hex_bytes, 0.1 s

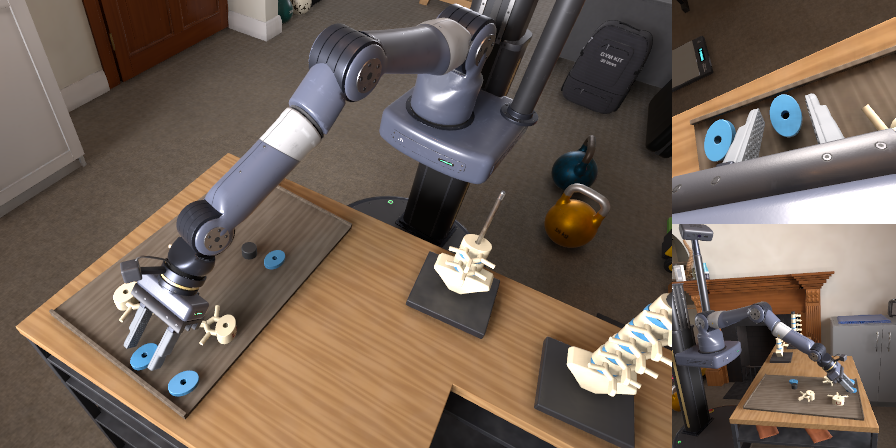R -239 687 345, -40 73 -55, -81 0 59, 48. Base. Camera 716, 7 73 68, 100 -9 0

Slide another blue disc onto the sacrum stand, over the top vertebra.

7FE8008088008008008F9800800800
